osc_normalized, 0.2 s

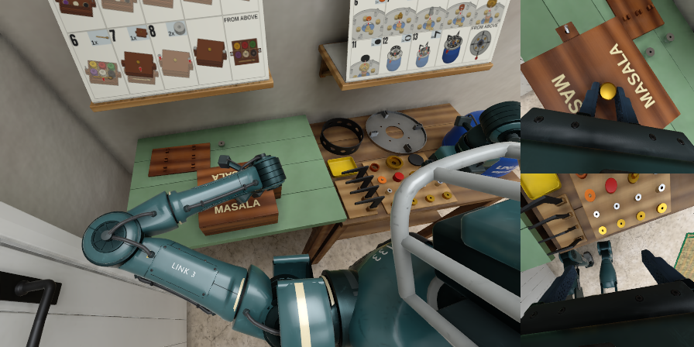R 320 -201 153, 0 0 -100, 0 -100 0, 110. L 372 334 98, 34 45 -83, 80 -60 0, 27. Base. Camera 33 263 686, 54 -1 -84, -6 -100 -3

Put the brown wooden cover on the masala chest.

[0.000, 0.000, 0.000, 0.000, 0.000, 0.000, -1.00, 0.000, 0.000, -0.003, 0.000, 0.000, 0.000, 0.23, 0.000, 0.000, 0.000]
